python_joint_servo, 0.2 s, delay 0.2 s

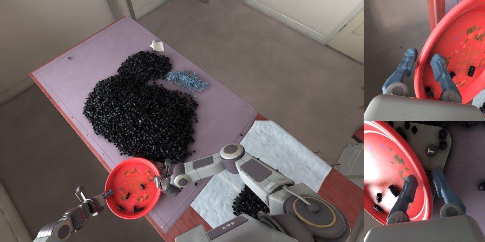R joints 42 6 81 84 28 55 143, 276 72 762, 36 28 -89, -14 -93 -35, 24. L joints 30 72 100 92 22 0 98, 304 332 763, 30 -34 -89, -5 -94 34, 23. Torso joints 554. Base. Camera 213 -22 1572, 35 -15 -93, -39 -92 0
right.servo_j([0.735, 0.109, 1.415, 1.473, 0.486, 0.959, 2.495])
right.gripper.move(0.024)
left.servo_j([0.527, 1.251, 1.754, 1.610, 0.376, 0.001, 1.715])
left.gripper.move(0.023)
torso.move(0.554)
base.move(0.000, 0.000, 0.000)

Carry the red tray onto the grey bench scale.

right.servo_j([0.726, 0.134, 1.453, 1.535, 0.547, 1.003, 2.517])
left.servo_j([0.533, 1.295, 1.757, 1.657, 0.384, 0.003, 1.726])
